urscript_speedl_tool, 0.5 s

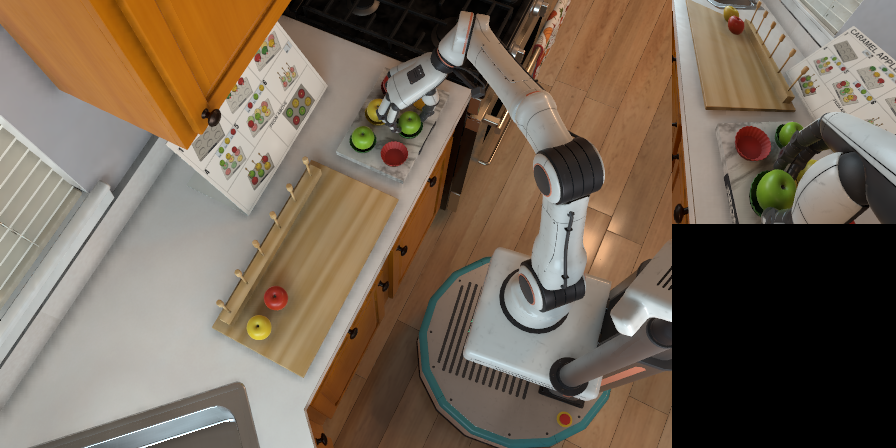R 71 1399 801, -1 100 -1, -97 -1 -26, 48, tips 21 31 177, 34 101 178, 9 100 177, -14 61 79, -31 59 72. Base. Camera 1460, -8 93 35, 100 8 0

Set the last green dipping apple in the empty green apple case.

speedl(in_tool([0.000, 0.000, 0.010, 0.00, 0.00, 0.00]), a=5)
rq_move(162)
set_thumb([-0.001, -0.023, 0.003])
set_index([0.002, 0.015, 0.002])
set_middle([0.000, 0.009, 0.001])
set_ring([0.000, 0.000, 0.000])
set_little([0.000, 0.000, 0.000])
set_base([0.000, 0.000, 0.000])
